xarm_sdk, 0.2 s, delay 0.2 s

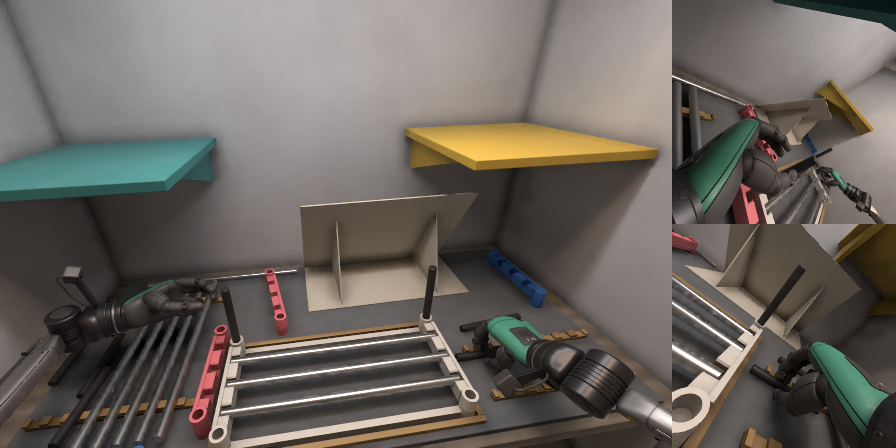R 612 -66 35, 32 19 -93, 80 47 38, 13, tips 15 33 124, 23 61 126, 6 61 126, -10 40 66, -22 39 60. L 438 452 154, 18 -98 0, -98 -18 8, 27, tips 15 -26 125, 24 -68 125, 6 -68 126, -10 -40 66, -21 -39 59. Base. Head 22 23. Camera 116 36 533, 83 35 -44, 38 -93 -2
right.set_servo_cartesian([612.3, -65.8, 35.2, 157.9, -0.1, 120.3])
right.set_gripper_position(118)
right.move_thumb(15.1, 32.6, 124.2)
right.move_index(23.4, 60.8, 125.6)
right.move_middle(6.5, 61.0, 125.6)
right.move_ring(-9.8, 40.1, 65.9)
right.move_little(-21.5, 38.7, 59.9)
left.set_servo_cartesian([438.1, 452.2, 154.3, 89.2, -85.5, 11.2])
left.set_gripper_position(238)
left.move_thumb(14.8, -26.0, 124.6)
left.move_index(23.7, -67.7, 125.1)
left.move_middle(6.4, -67.9, 125.6)
left.move_ring(-9.6, -40.3, 66.2)
left.move_little(-21.1, -39.1, 59.4)
base.move(0.0, 0.0, 0.0)
head.move(22.3, 22.8)

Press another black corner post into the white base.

right.set_servo_cartesian([601.1, -73.1, 34.7, 157.9, 0.0, 120.4])
right.set_gripper_position(115)
right.move_thumb(15.3, 32.6, 125.0)
right.move_index(23.4, 60.9, 125.7)
right.move_middle(6.5, 60.9, 125.6)
right.move_ring(-9.9, 39.9, 66.5)
right.move_little(-21.3, 38.7, 60.0)
left.set_servo_cartesian([437.9, 452.0, 154.5, 89.3, -85.5, 11.1])
left.set_gripper_position(239)
left.move_thumb(14.7, -26.1, 124.6)
left.move_index(23.6, -68.0, 125.1)
left.move_middle(6.3, -68.5, 125.7)
left.move_ring(-9.7, -40.0, 65.8)
left.move_little(-20.9, -39.0, 59.4)
base.move(0.1, -0.1, 0.0)
